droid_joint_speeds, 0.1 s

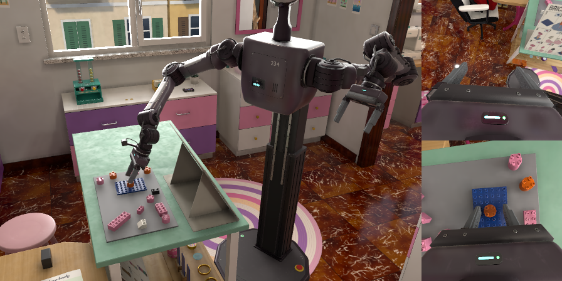R joints 33 61 -60 86 -38 -39 -61, 533 -392 54, 41 -23 -88, -49 -87 0, 50. L joints 92 144 -44 146 -78 40 -93, 258 416 467, 55 -11 -82, -34 -94 -10, 110. Torso joints 865. Base. Camera 1404 782 961, -69 -57 -45, -64 76 2

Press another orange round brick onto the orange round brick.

[0.01, 0.42, 0.04, -0.12, 0.11, 0.75, -0.56, 0.55, 0.00, 0.00, -0.01, 0.07, 0.01, 0.00, 0.00, 0.00, 0.000, 0.000, 0.000, 0.00]
